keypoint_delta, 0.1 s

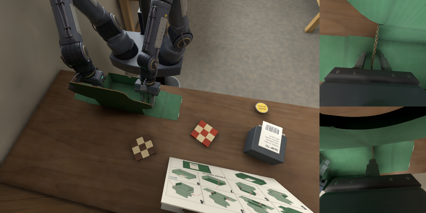R -312 619 414, 0 100 0, -97 0 24, 0. L -87 690 372, -9 92 -38, -97 0 23, 41. Base. Camera 1548, -3 89 45, 100 4 0

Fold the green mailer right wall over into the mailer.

R499502499505500499497500502 L500504501540499488462499507 B500500500
